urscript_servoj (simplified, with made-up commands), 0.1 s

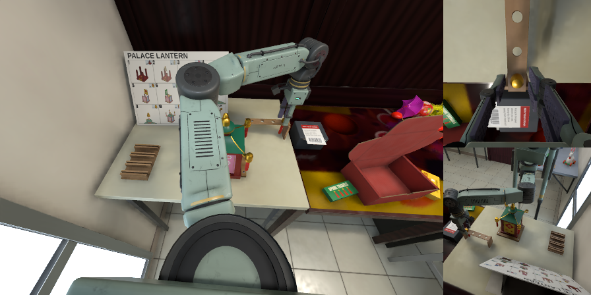R joints -19 106 92 82 -106 -91 27, 763 -222 107, 0 0 -100, 100 1 0, 37. Torso joints 603. Base. Camera 232 5 547, 63 4 -78, 7 -100 0
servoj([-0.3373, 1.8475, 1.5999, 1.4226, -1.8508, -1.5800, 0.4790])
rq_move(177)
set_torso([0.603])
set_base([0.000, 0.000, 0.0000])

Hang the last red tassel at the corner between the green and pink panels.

servoj([-0.3383, 1.8450, 1.6000, 1.4249, -1.8483, -1.5773, 0.4777])
rq_move(234)
set_base([0.000, 0.000, 0.0001])
